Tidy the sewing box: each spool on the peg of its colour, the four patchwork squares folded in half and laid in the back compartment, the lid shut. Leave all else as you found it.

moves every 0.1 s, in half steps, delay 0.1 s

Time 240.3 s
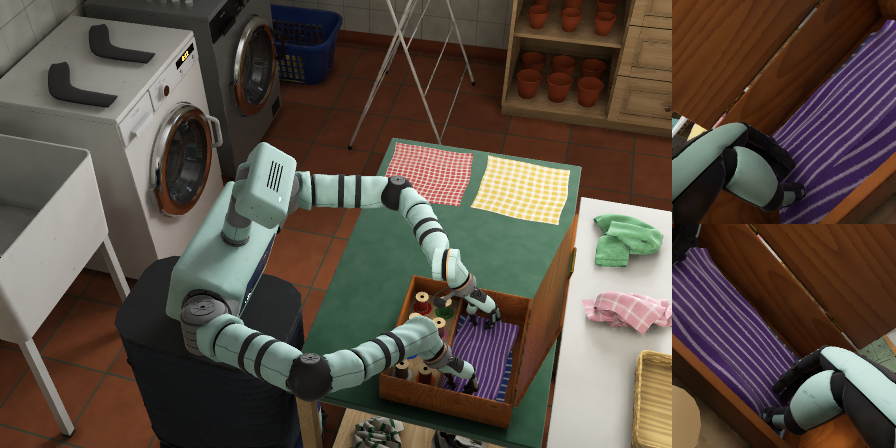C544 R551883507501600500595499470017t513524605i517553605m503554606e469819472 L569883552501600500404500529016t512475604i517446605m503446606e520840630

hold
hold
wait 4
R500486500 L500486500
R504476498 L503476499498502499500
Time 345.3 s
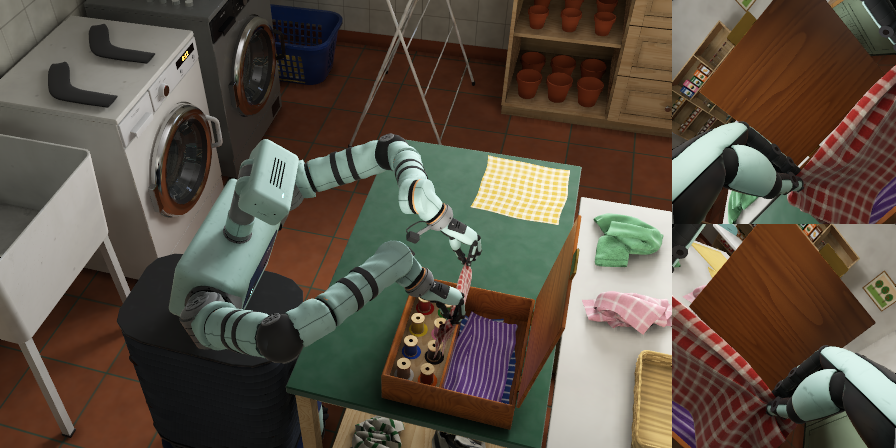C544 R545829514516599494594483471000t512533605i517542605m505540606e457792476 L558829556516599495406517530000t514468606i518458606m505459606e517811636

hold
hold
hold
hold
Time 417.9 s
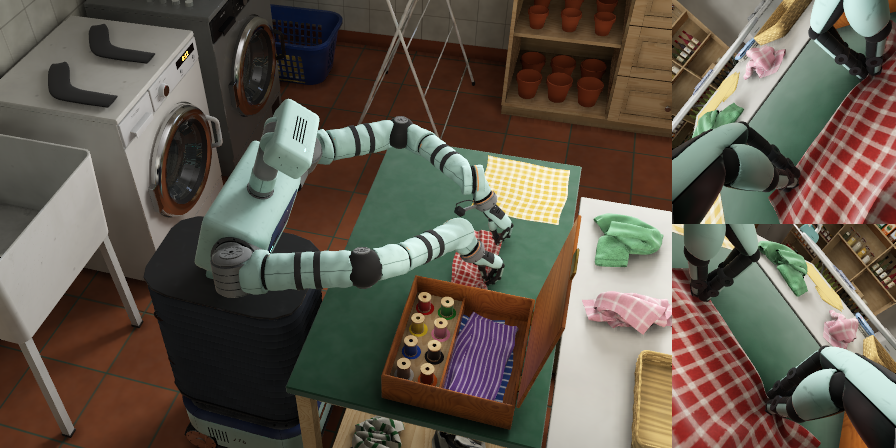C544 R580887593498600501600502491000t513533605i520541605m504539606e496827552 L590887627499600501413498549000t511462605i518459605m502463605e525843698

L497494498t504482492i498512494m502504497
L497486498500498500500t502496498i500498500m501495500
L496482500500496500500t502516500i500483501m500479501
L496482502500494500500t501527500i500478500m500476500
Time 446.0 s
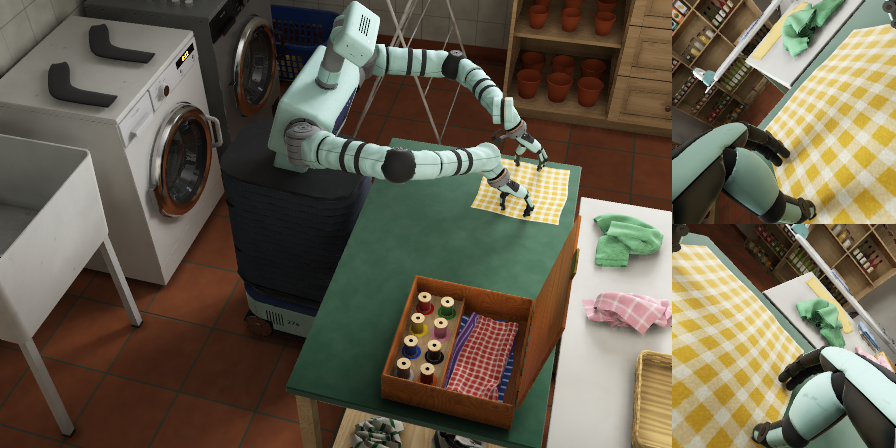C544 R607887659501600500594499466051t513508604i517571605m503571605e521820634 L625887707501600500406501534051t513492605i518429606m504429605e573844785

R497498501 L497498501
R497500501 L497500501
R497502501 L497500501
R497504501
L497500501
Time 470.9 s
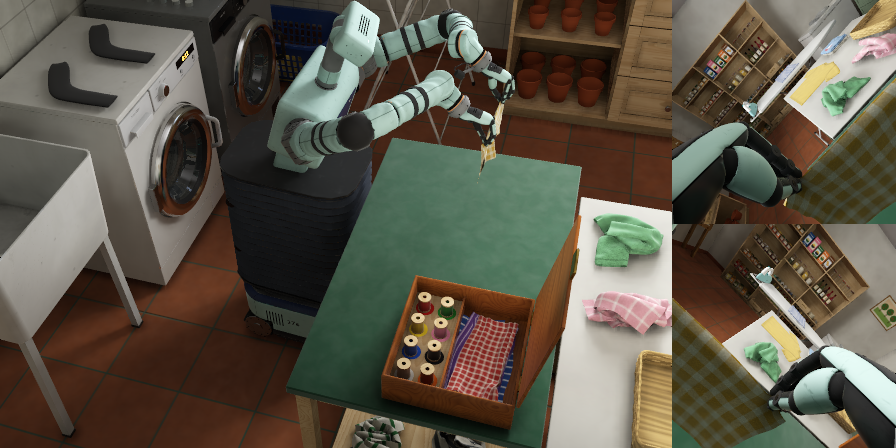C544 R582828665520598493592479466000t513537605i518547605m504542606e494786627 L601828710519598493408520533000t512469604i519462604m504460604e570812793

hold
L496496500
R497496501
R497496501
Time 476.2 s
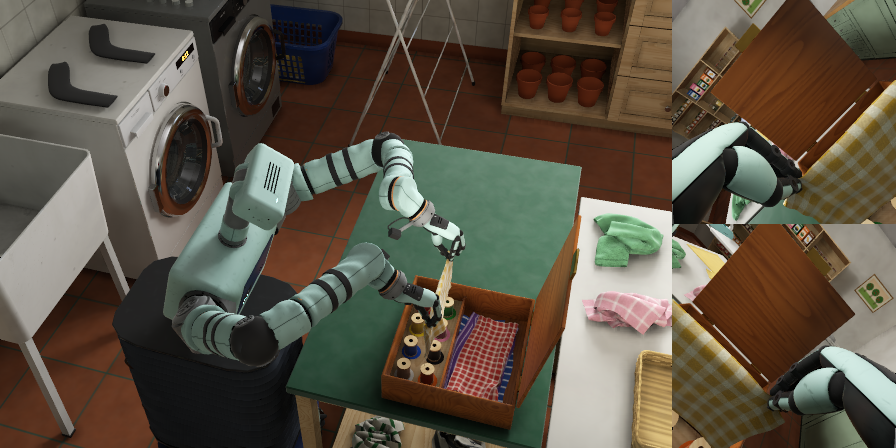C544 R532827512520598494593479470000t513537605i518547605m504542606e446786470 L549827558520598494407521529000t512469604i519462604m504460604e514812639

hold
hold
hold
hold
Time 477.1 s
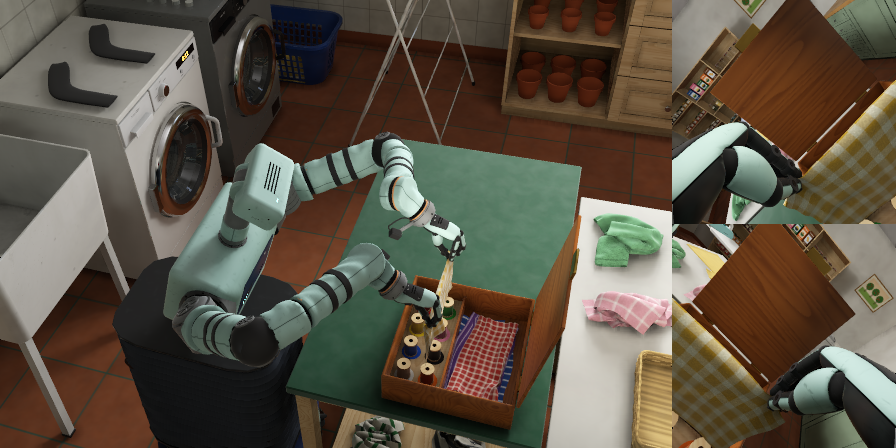C544 R532827512520598494593479470000t513537605i518547605m504542606e446786470 L549827558520598494407521529000t512469604i519462604m504460604e514812639

hold
hold
hold
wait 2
R500512500 L499512502
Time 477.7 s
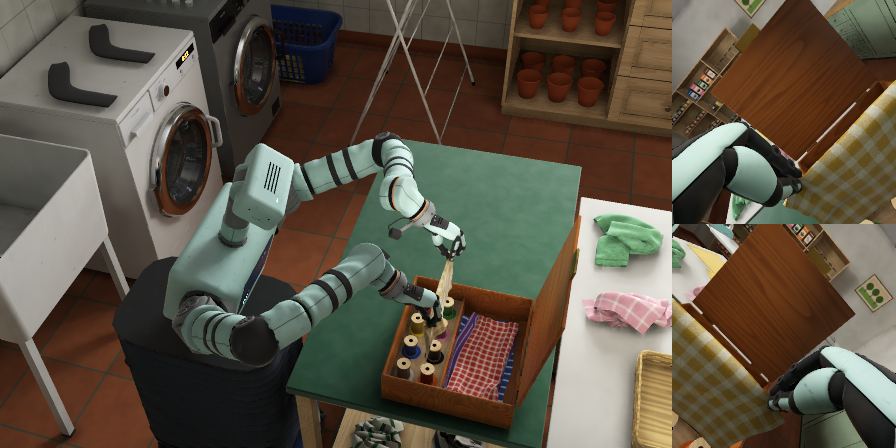C544 R532827512520598494593479470000t513537605i518547605m504542606e446786470 L549827558520598494407521529000t512469604i519462604m504460604e514812639

R502528501 L502528501
R504536500 L504536500
R507538500 L505538499
R508542498 L507542500
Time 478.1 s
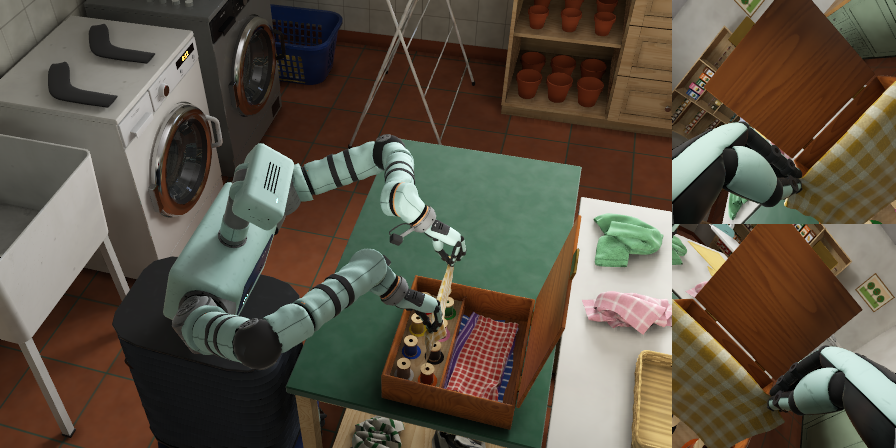C544 R533833512520598494593479470000t513537605i518547605m504542606e448788470 L550833558520598494407521529000t512469604i519462604m504460604e515815640

R511542497499498497500 L510542499499500497500
R514542497 L514542497
R516542496499500497500 L519542495499500497500
R522540494499500495500 L522542494499500495500
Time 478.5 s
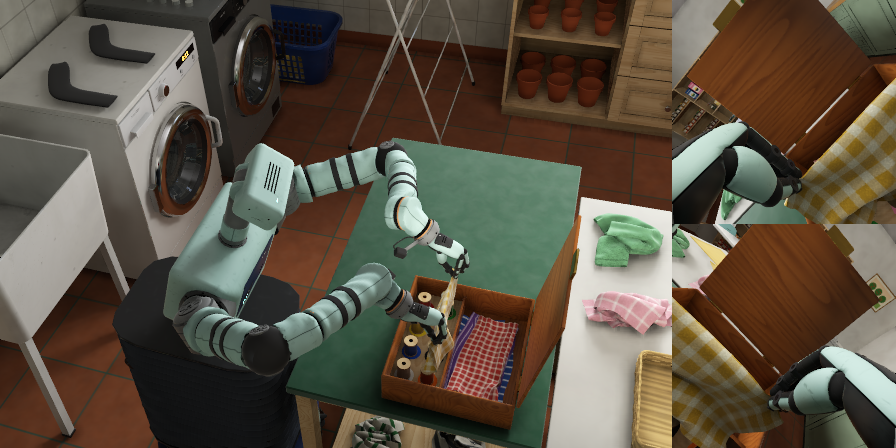C544 R536843511521598493593478471000t513537605i518547605m504542606e452793469 L553843557521598494407522529000t512469604i519462604m504460604e516821641

R526538492498500492500 L525538494497500493500
R527538490498500492500 L528536491497500493500
R529536490498500492500 L531536491498500492500
R532534489498500492500 L531534491498500492500
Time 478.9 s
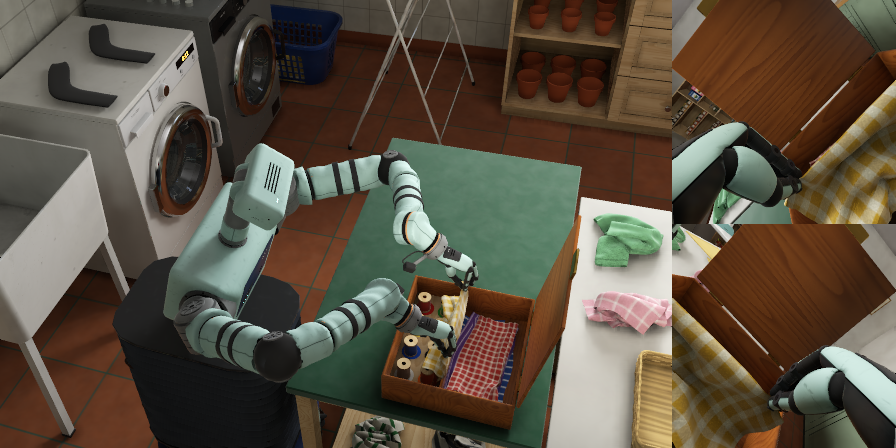C544 R543853509525596492592474471000t513537605i518547605m504542606e456798469 L559853556524597492408526529000t512469604i519462604m504460604e517828640

R531532491497500493500 L531532491498500492500
R531530491497500493500 L531530491498500492500
R531530491500500493500 L529528490497500493500
R528528489500500493500 L528526491497500493500
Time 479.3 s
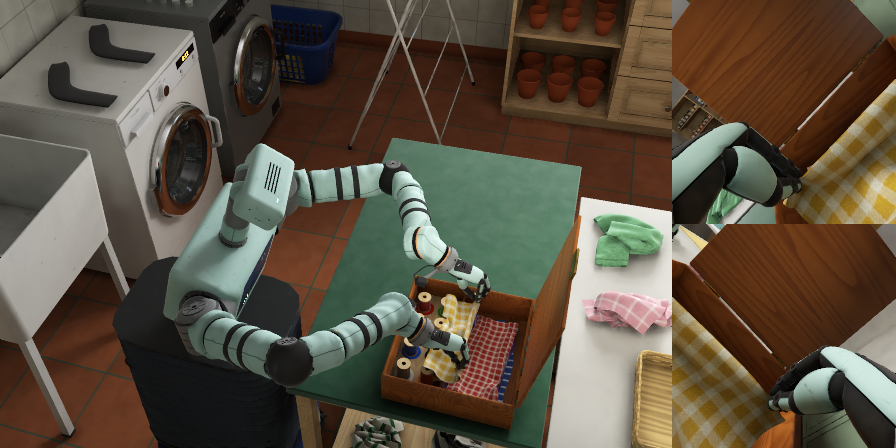C544 R550861507530595490591469472000t513537605i518547605m504542606e461804471 L567861553530595491409531529000t512469604i519462604m504460604e518835638

R527524490499500495500 L527526493497500493500
R524522491499500495500 L524524491
R523522493 L523522493498500496500
R523522493499500497500 L523520493
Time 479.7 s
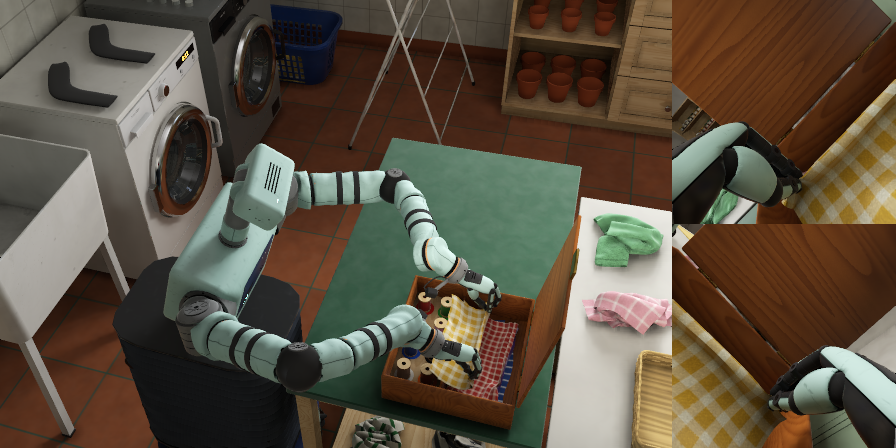C544 R557867505533594490589465472000t513537605i518547605m504542606e465810472 L574867551533594489410535528000t512469604i519462604m504460604e518839635

R523520493498500496500 L523520493500500496500
R523518493 L523518493
R521514492499500497500 L520514493499500497500
R518512492 L519512495
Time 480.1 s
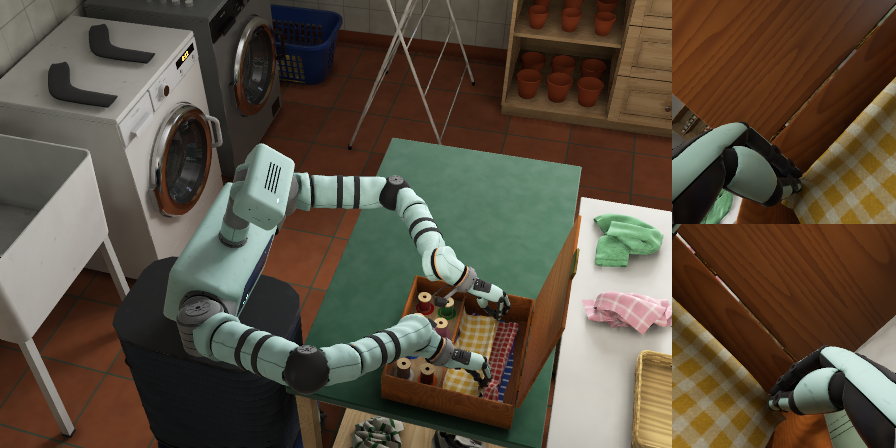C544 R563872503535593489589463472000t513537605i518547605m504542606e468815474 L580872549535593489411537528000t512469604i519462604m504460604e518843632

R515510495 L516510496
R514506497 L514506497
R514502497 L512504495498500499500
R510502494 L509502496
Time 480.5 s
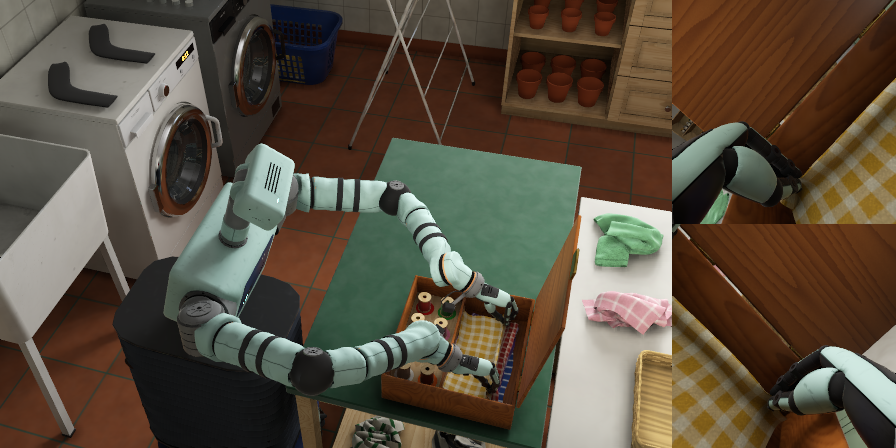C544 R568875502535593489589463472000t513537605i518547605m504542606e470818476 L584875548535593489411537528000t512469604i519462604m504460604e518844629

R507502497 L508500498
R503500499
hold
hold
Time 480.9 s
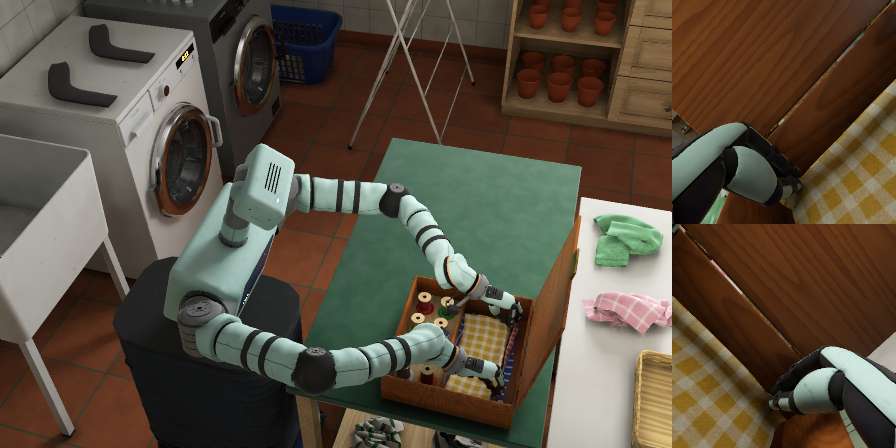C544 R570876501536593489589463472000t513537605i518547605m504542606e471820477 L586876547536593489412537528000t512469604i519462604m504460604e518845627

hold
R500500500 L497502501
R501506498 L497506501
R501508498499500497500 L499508502e500502493
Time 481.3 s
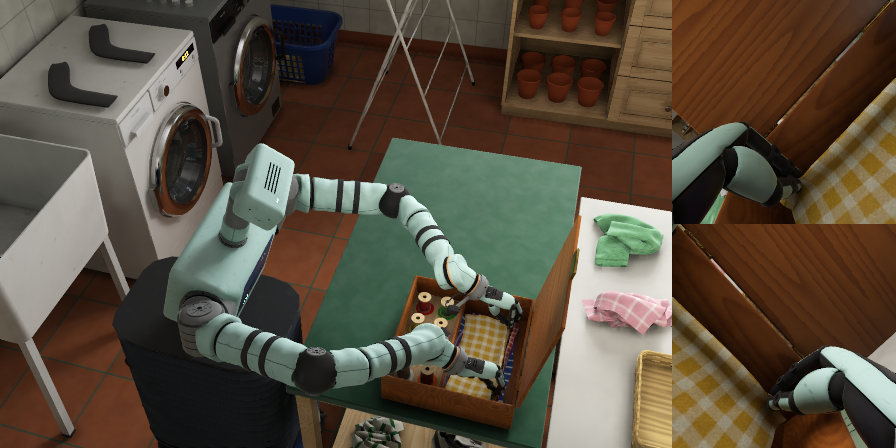C544 R570877501536593489588463472000t513537605i518547605m504542606e471820477 L586877547536593489412538528000t512469604i519462604m504460604e518845627

R503508499 L497508501499500497500e499502495
R501506498 L497506501e500506496
R500504500499500497500 L497504501499500497500
hold
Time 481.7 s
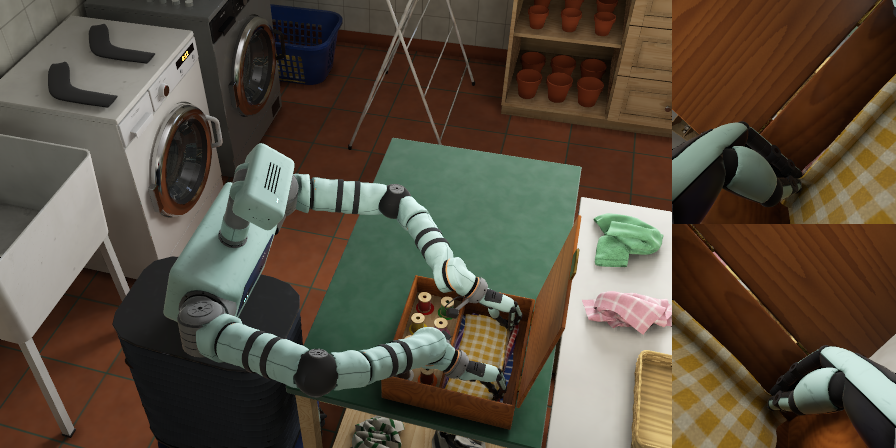C544 R571879500537592488588461472000t513537605i518547605m504542606e472822477 L586879547537592488412539528000t512469604i519462604m504460604e518845627

R497496501
hold
hold
Rm500493496 Lt503483493
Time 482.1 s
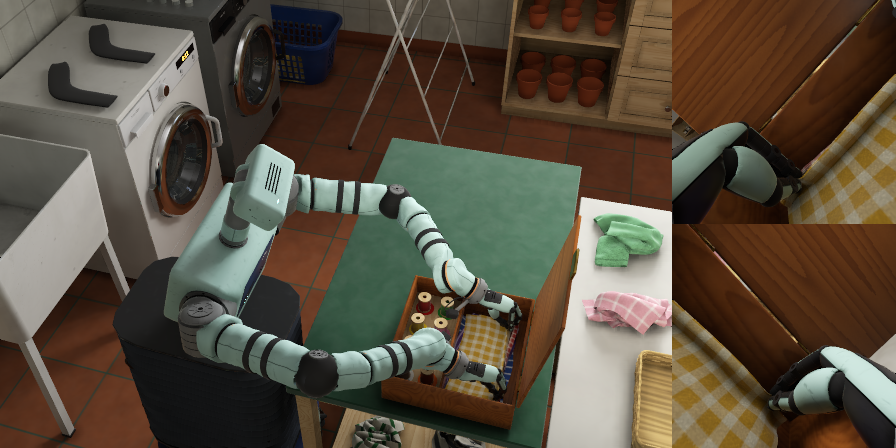C544 R571879500538592488588461472000t513537605i518547605m504542606e472823477 L586879547538592488412539528000t512469604i519462604m504460604e518846628

Rt501513494i499493497m500498497 Lt502488495i498505497m500500499
Rt500499499i500501500m499506499 Lt501499499i500492501m500492501
Rt499488500i500506501m499512500 Lt501506501i500488501m500486502
Rt499486500i500507501m499512500 Lt501508501i500485500m500486501
Rt499487499m500509500 Lt501508501i499488500
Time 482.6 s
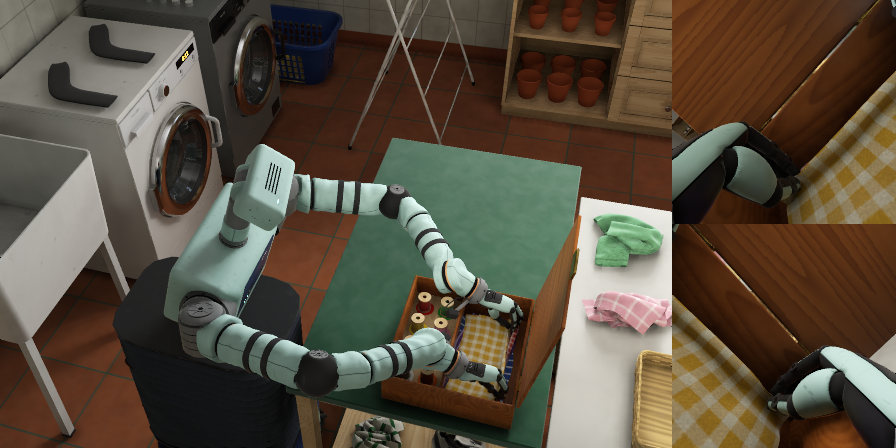C544 R571879500538592488588461472000t514535605i518549605m503547605e472823477 L586879547538592488412539528001t512469603i518456605m504454605e518846628

Rt500494500i500503500m500503500 Lt500504500i499494500m500497500
Lt500501500
hold
Rt500501500 L495496501
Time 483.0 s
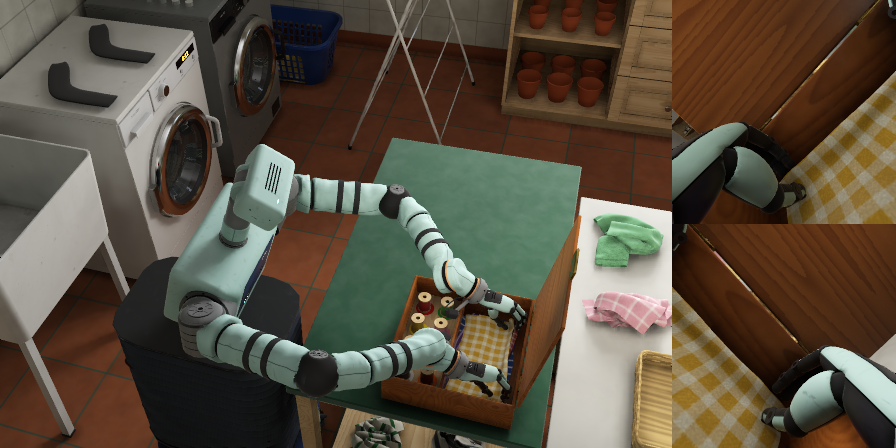C544 R571879500538592488588461472019t513523605i518554606m503555605e472823477 L586879547538592488412539528018t513476604i517445605m504445605e518846628

R495496501
hold
hold
R497492501 L497492501
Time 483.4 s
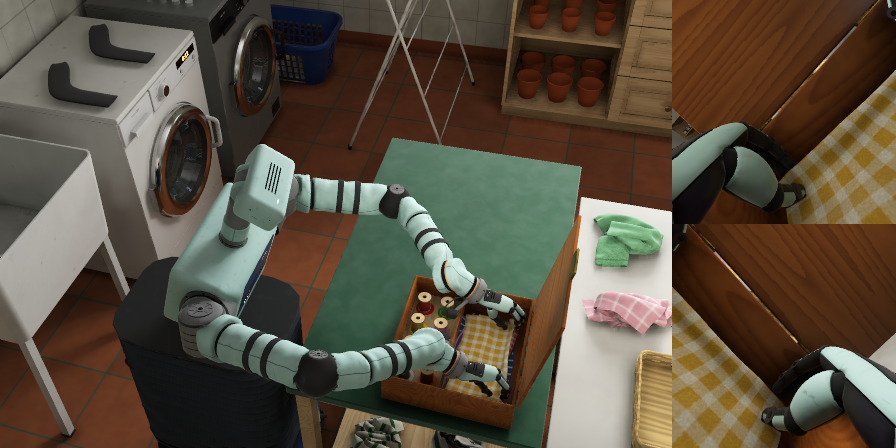C544 R571879500538592488588461472018t513524605i518555605m503554605e472822477 L586879547538592488412539528017t513476604i517445605m504446605e518846628

R497490501 L497488501
R497486501 L497486501
R497482501 L496482502
R497476501 L496476502
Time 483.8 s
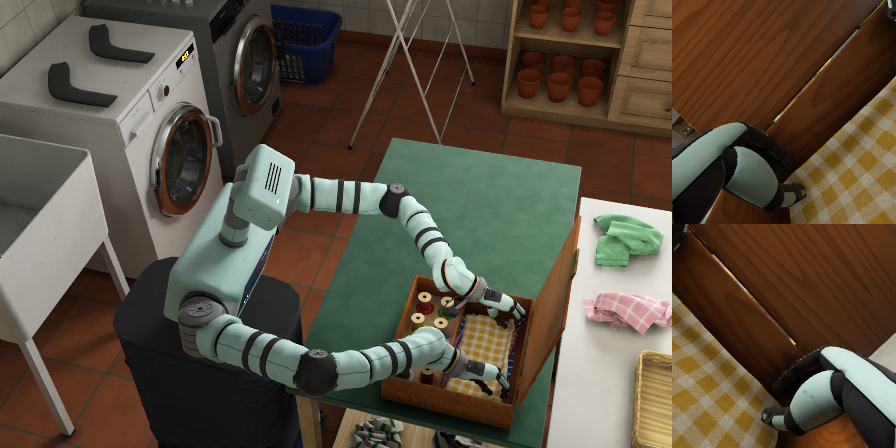C544 R571878500538592488588461472018t513524605i518555605m503554605e472822477 L586878547538592488412539528017t513476604i517445605m504446605e518845628

R495472501 L496472500
R492466502502500504500 L493466500502500504500
R489462503502500508500 L488462505502500508500
R480458507502500513500 L478458506502500513500
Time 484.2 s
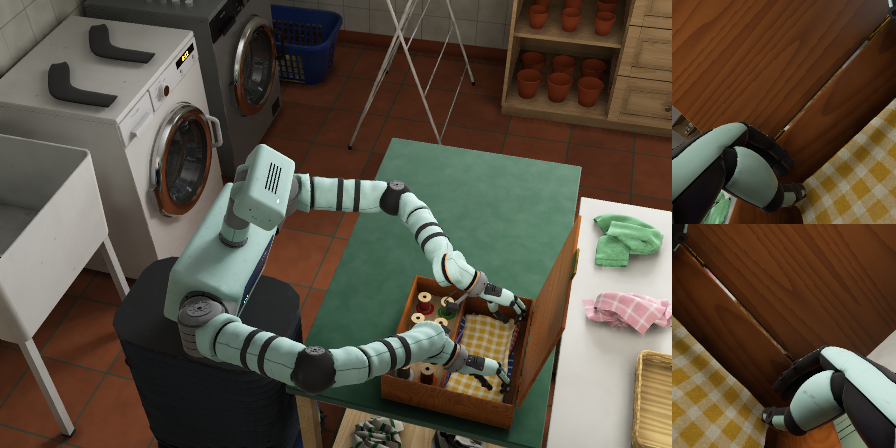C544 R570873501536592489588462472018t513524605i518555605m503554605e471818476 L586872547537592489412538528017t513476604i517445605m504446605e519842628

R469456509504500516500 L469454509504500516500
R461454511508500518500 L462454513508500518500
R457454514508500521500 L455456513508500521500e500462500
R455458513507500523500 L452458514507500523500
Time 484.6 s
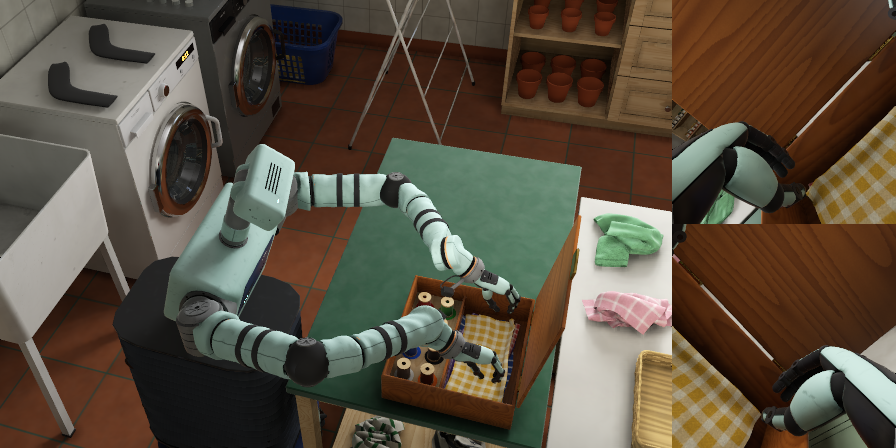C544 R564864503526596492592473471018t513524605i518555605m503554605e468810476 L579864549526596492408527529017t513476604i517446605m504446605e519836629

R454462515506500522500 L454462515506500522500
R460470513507500520500 L458470512507500520500
R465476512505500519500 L462476513508500518500
R474484508502500515500 L474484508505500515500
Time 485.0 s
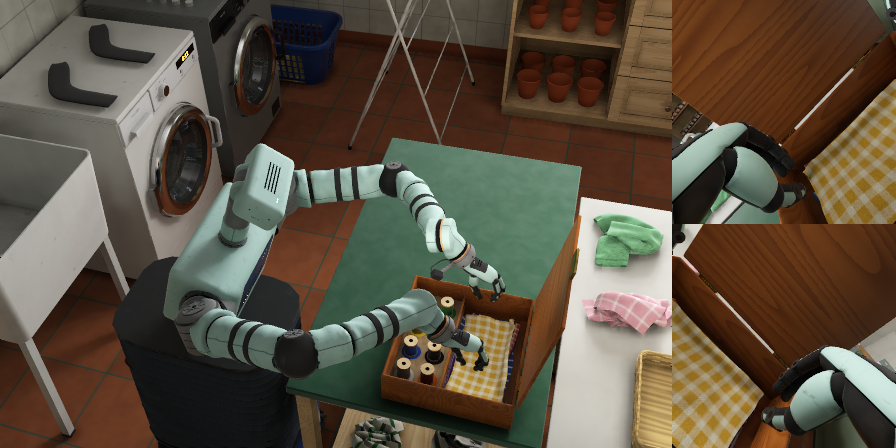C544 R554856506510599497595489470018t513524605i518555605m503554605e464803475 L569856552510599497405511530017t513476604i517446605m504446605e519829631

R485490505503500511500 L484490504503500511500
hold
R496496500 L497496501
hold
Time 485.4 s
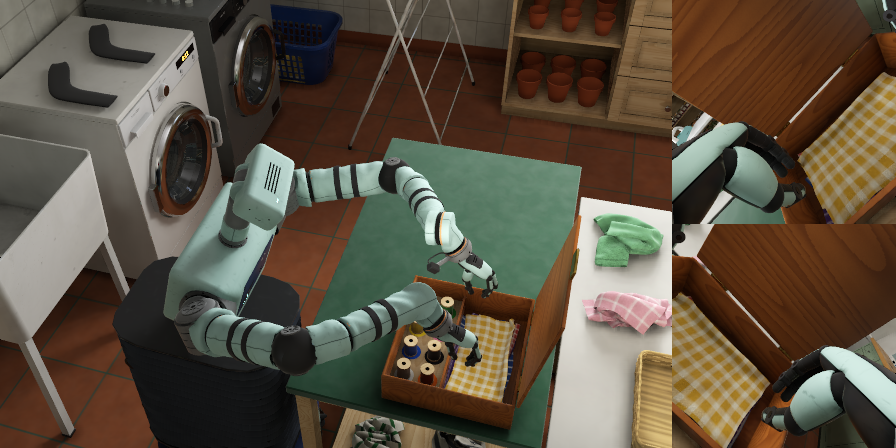C544 R551854507502600499595498470018t513524605i518555605m503554605e463801475 L565854554502600499405502530017t513476604i517446605m504446605e518826631

hold
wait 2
R498498499
R498500499 L499498502
R498498499
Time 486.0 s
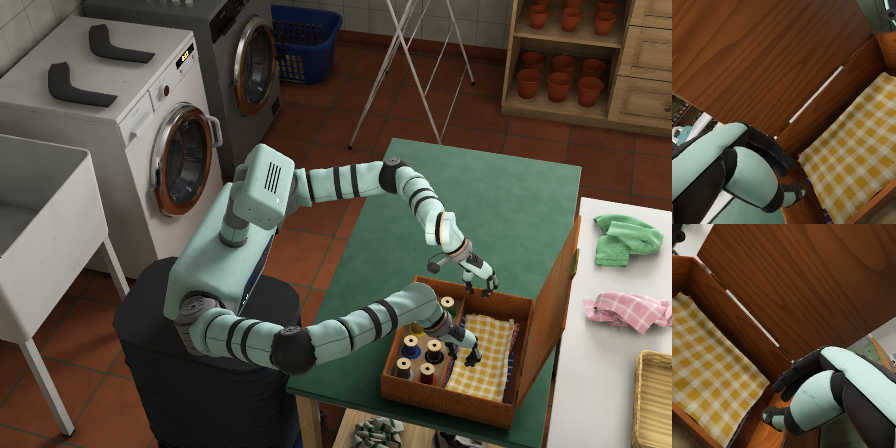C544 R551854507502600499595498470018t513524605i518555605m503554605e463801475 L565854554502600499405502530017t513476604i517446605m504446605e518826631

L497498501
hold
hold
R497494501 L497492501
R497484501e503494507 L497484501e497492493
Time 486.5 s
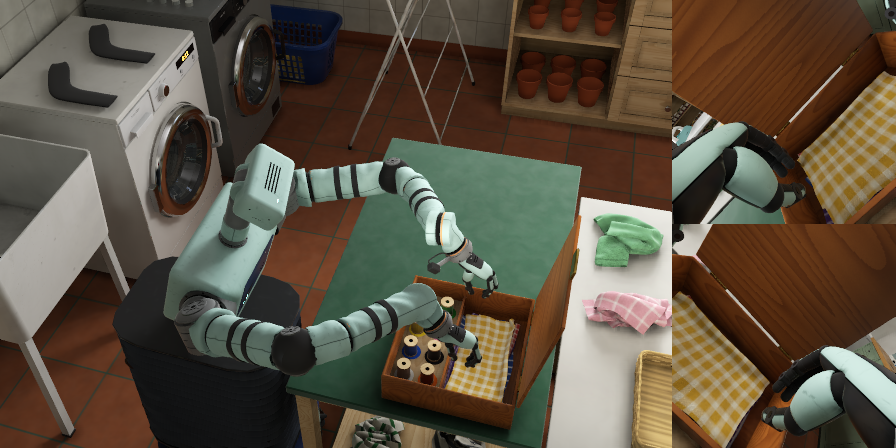C544 R551854506502600499595498470018t513524605i518555605m503554605e463801475 L565855554502600499405502530017t513476604i517446605m504446605e518826631

R496472502e498482511 L495472501e491480492
R493462503e497472512 L493462500e486472492
R492458502499500497500e496468514 L495456501e485466491
R496454500e497466517 L496452502499500497500e484462488
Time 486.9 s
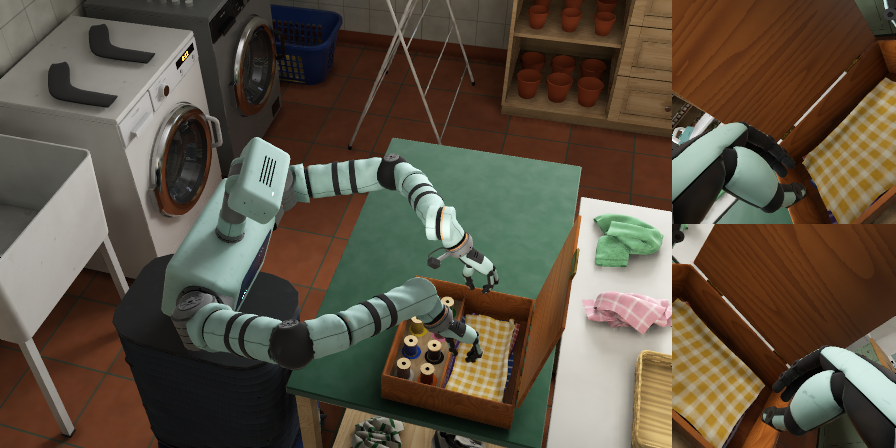C544 R551849507502600499595498470018t513524605i518555605m503554605e462796477 L565849554502600499405502530017t513476604i517446605m504446605e516821630

R500446500e496462519 L497446501e482458487
R499448502e498462520 L497448501e482456487
R497458501e499466518 L497458501e483462485
R498458499e497466517 L499456502e483462485
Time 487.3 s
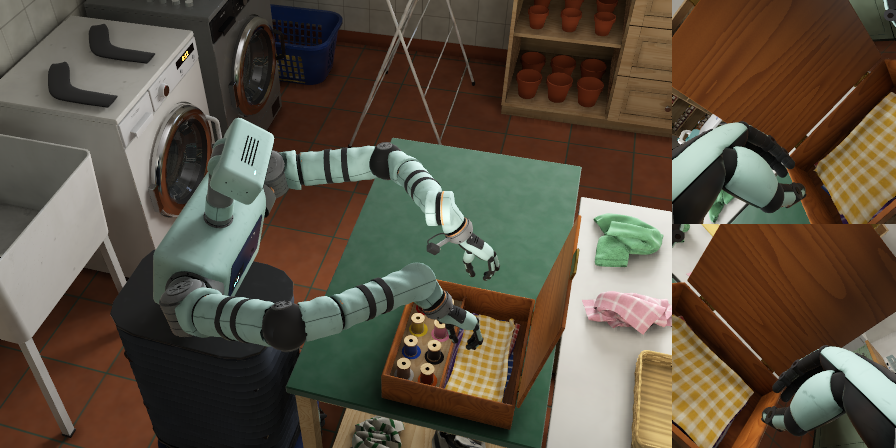C544 R550838507503600499595497470018t513524605i518555605m503554605e460786480 L565838554503600499405503530017t513476604i517446605m504446605e512811629

R497456501e498466520 L497456501e482460487
R497456501e499468518 L497458501e483460485
R497454501e498466520 L497454501e483458485
R497456501e499466518 L497454501e483460485
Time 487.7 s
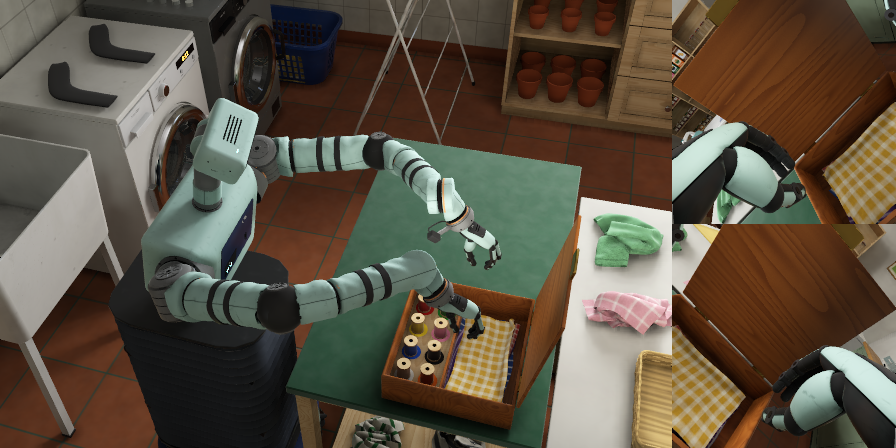C544 R550828507503600499595497470018t513524605i518555605m503554605e458778483 L565829554503600499405503530017t513476604i517446605m504446605e509802627

R497458501e499470518 L497458501e484462484
R498456499e499468518 L497458501e484460484
R497456501e500468519 L497456501e484460484
R497454501e500468519 L499454502e485458482
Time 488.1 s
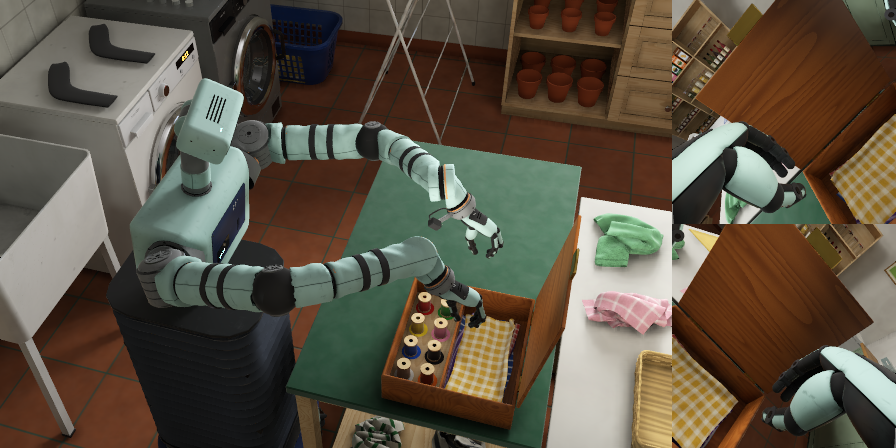C544 R550819507503600499595497470018t513524605i518555605m503554605e457769487 L565819554503600499405503530017t513476604i517446605m504446605e505792625

R497454501500500500500e499468521 L497454501500500500500e485458482
R498458499e500470519 L497456501e485462482
R497458501e500470519 L497456501e485462482
R497456501e500470519 L497456501e485460482
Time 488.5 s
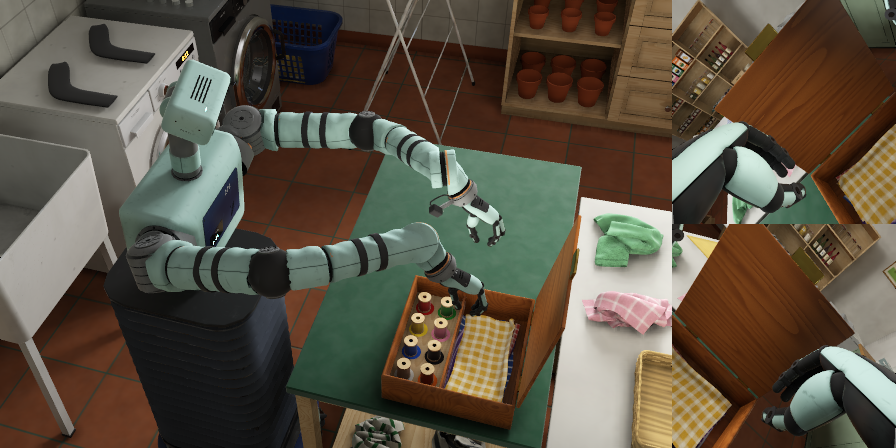C544 R550809507502600499595497470018t513524605i518555605m503554605e456760490 L565809554503600499405503530017t513476604i517446605m504446605e501783622

R497458501500500500500e501470517 L497458501e487460483
R497456501e500470519 L497456501500500500500e487460483
R497462501e501474517 L497460501e488464481
R497462501e502474515 L497462501e488466481
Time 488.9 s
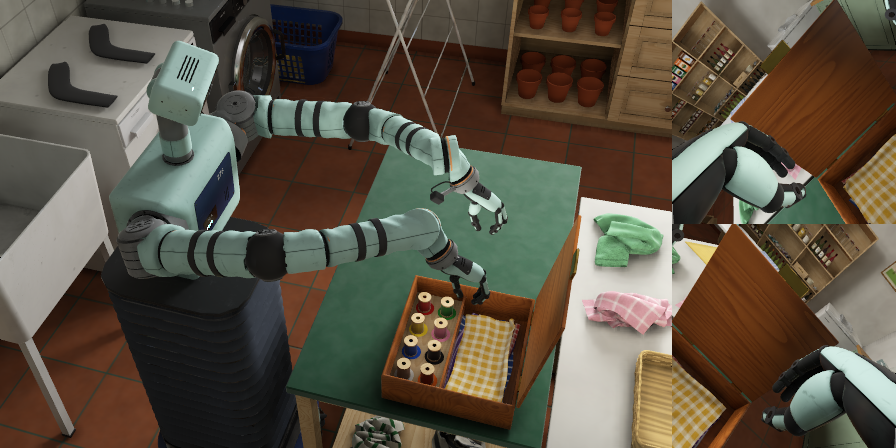C544 R551800507502600499595498470018t513524605i518555605m503554605e455752493 L565800554502600499405502530017t513476604i517446605m504446605e499773620

R498462499500500500500e502472515 L497464501e489464484
R497472501e502476515 L497472501500500500500e489470484
R496480502e505484512 L499480502
L496490502
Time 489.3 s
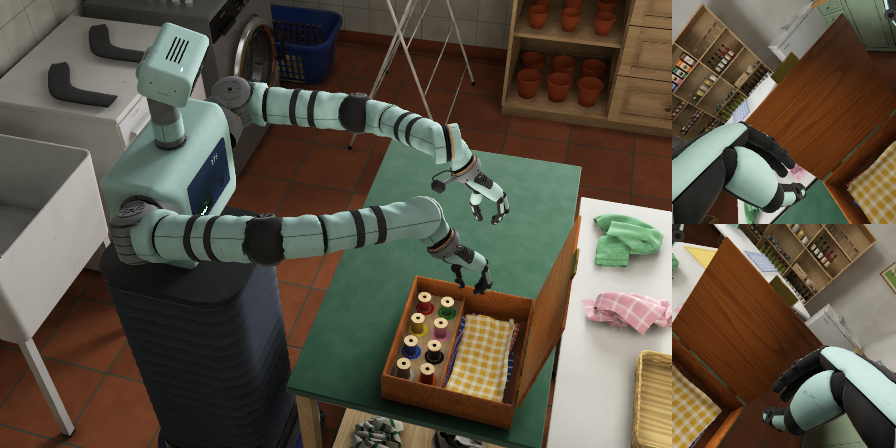C544 R551793507502600499595498470018t513524605i518555605m503554605e455745496 L566793553502600499405502530017t513476604i517446605m504446605e496766618

L496496502
hold
hold
hold
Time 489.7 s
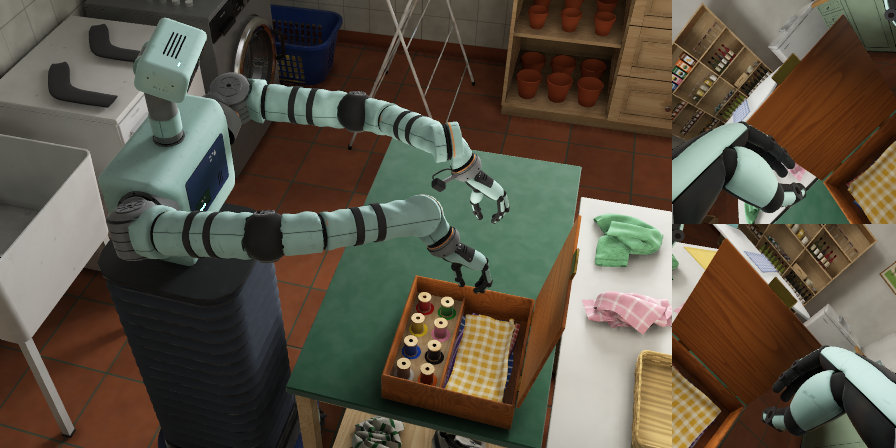C544 R551793507502600499595498470018t513524605i518555605m503554605e455744496 L566793554502600499405502530017t513476604i517446605m504446605e496765617

hold
R473494498t500495500i500505500m500505500 L491492499499500497500t500506500i500494500m500494500e499508495
R450496494499500497500t500491500i500509500m500509500 L486490496499502495500t500512500i500489500m500488500
R439496494500500496500t500491500 L482488492497504493500t500517500i500484500m500484500
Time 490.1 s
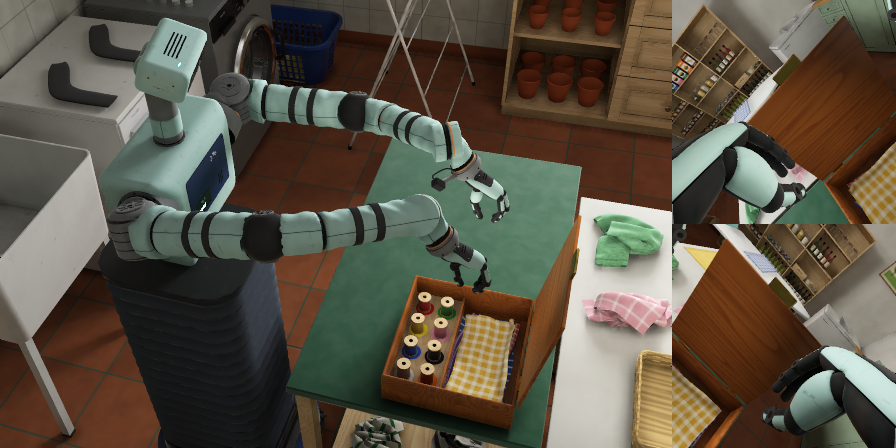C544 R549792506502600499595498470019t513524605i518555605m503555605e453742494 L565792553503600499405503530019t513476604i517445605m504445605e496766618

R434496493500500496500 L482488492497504493500t500515500i500485500m500485500
R430500493499500497500m500502500 L481486493497504493500
R429500495499500497500 L482486494496504491500t500505500
R426502496499500497500 L482488494496506491500
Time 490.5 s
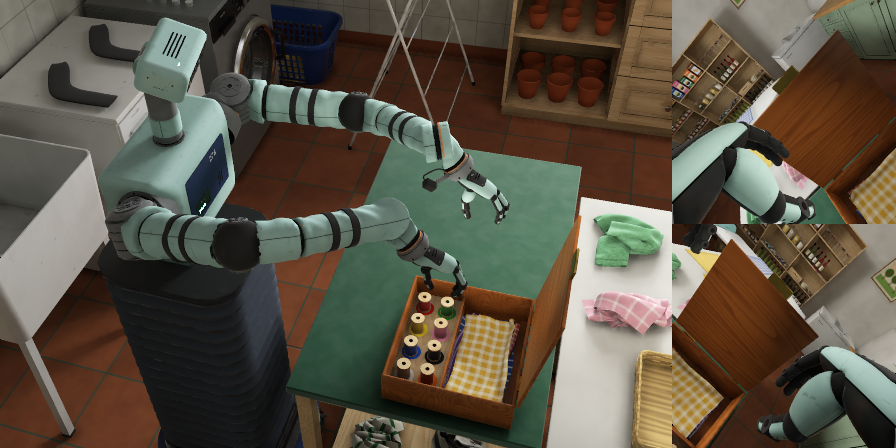C544 R536793505506600498595494470036t513515605i518563605m503563605e444735482 L562790551508600497406508533053t512493605i517427605m504427605e496768621

R424502495499500497500 L482488494497506493500
R422504493498500496500 L482486494496504491500
R421504495498500496500 L481486493496504491500
R421504495499500497500 L479486492495506492500
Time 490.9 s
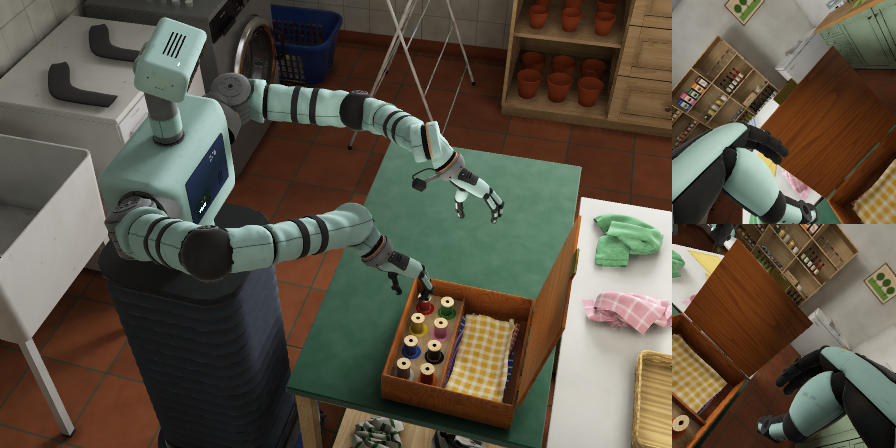C544 R520794503510599497595489470036t513515605i518564605m503563605e432730472 L559788550515599494408516536057t512495605i517426605m504426605e497770624

R421506495499500497500 L479488492496506491500
R423508496498500496500 L481488493496506491500
R425510497498500496500 L482486494495504492500
R427512498498500496500 L482488494497504493500
